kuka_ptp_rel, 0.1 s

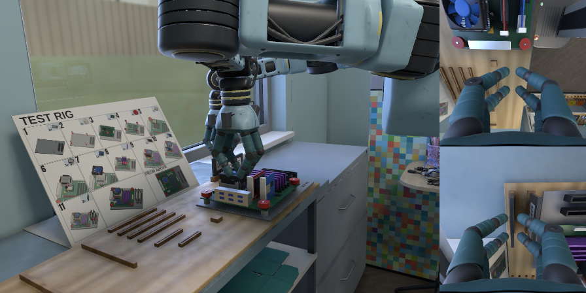R joints 89 9 -102 49 -83 80 39, 598 -86 88, 0 0 -100, -100 0 0, 14, tips 18 -15 131, 19 15 131, -19 15 131, -19 -15 131. L joints 103 55 -106 126 -87 83 -108, 375 177 133, -2 2 -100, -100 -3 2, 8, tips 19 12 131, 19 -13 131, -19 -13 131, -19 13 131. Torso joints 680. Base. Camera -5 783 342, 56 -80 -22, -82 -56 -5

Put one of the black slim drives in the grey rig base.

R: GRIP(14.2)
L: GRIP(8.6)
